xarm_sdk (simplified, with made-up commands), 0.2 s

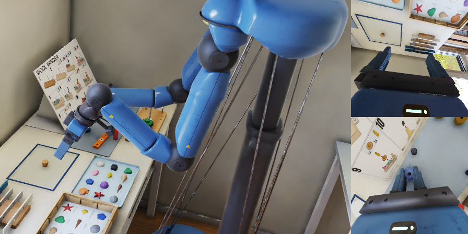R 587 -170 47, 34 -41 -85, -77 -64 0, 21. L 482 285 248, 43 0 -90, 0 100 0, 94. Base. Camera 31 1371 1071, 10 -86 -50, -97 -20 15
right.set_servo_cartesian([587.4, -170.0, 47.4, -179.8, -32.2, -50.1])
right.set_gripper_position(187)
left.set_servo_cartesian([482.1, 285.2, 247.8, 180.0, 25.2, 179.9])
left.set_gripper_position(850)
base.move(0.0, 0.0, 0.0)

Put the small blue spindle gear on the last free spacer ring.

right.set_servo_cartesian([579.4, -176.4, 73.1, -179.7, -32.1, -50.1])
right.set_gripper_position(3)
